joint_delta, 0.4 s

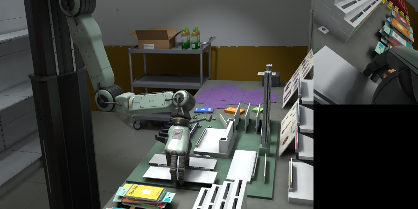R joints -14 12 89 -35 -92 75, 593 17 42, -1 3 -100, 42 -91 -3, 89, tips 20 1 149, 30 110 150, 8 110 150, -14 51 67. Torso joints 726. Base. Camera 1441 -954 705, -67 68 -30, 72 69 -5

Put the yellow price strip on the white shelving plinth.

R493504473485512498485t500518501i500491501m501491500r500500501
